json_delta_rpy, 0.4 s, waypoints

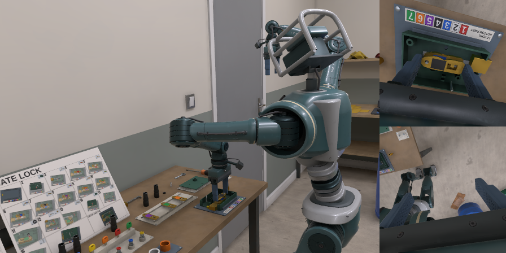R 311 -358 505, 0 0 -100, 0 -100 0, 110. L 357 100 35, 0 0 -100, -1 100 0, 73. Base. Camera -287 1182 595, 57 -79 -21, -82 -58 -5

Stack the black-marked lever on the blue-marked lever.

{"right": {"position": {"x": 0.1, "y": 0.0, "z": 0.0}}, "left": {"position": {"x": -0.3, "y": 0.1, "z": -9.6}, "rotation": {"roll": -0.3, "pitch": -0.3, "yaw": 0.0}, "grip": 0.62}}
